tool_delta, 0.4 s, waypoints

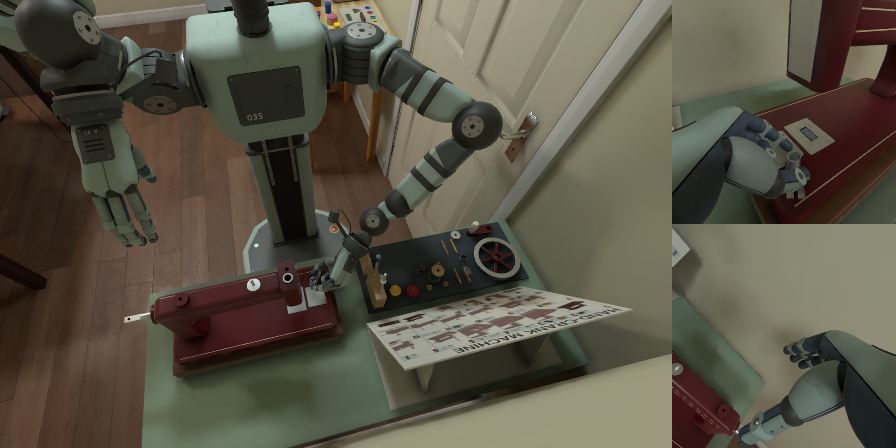R -247 370 262, 0 100 0, 24 0 -97, 81, tips 13 -10 103, 18 89 104, 3 90 105, -11 90 102. L -52 773 327, -76 64 -2, -3 -1 100, 13, tips 13 -22 104, 13 -58 105, 6 -37 62, -8 -34 55. Base. Camera 849, 0 85 53, 100 0 0

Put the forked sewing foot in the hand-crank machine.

R500500500 L500500500500500500493t500495500i500504500m500500499r500500499 B500500500
